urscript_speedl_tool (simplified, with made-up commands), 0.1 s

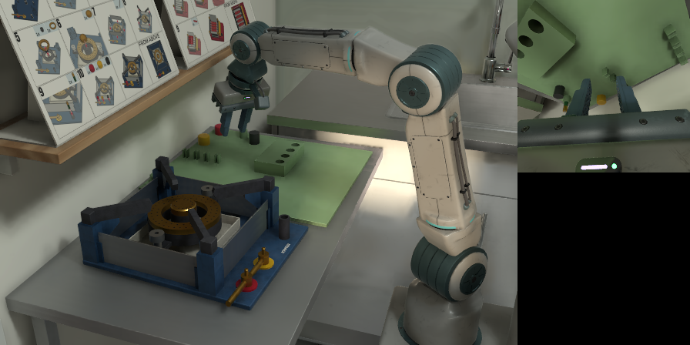R -61 502 1265, -21 92 33, -86 -1 -51, 34. Base. Camera 623, 0 43 90, 100 1 0

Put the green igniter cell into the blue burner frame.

speedl(in_tool([-0.167, -0.148, 0.107, -0.07, -0.26, -0.10]), a=5)
rq_move(177)
set_base([0.000, 0.000, 0.00])
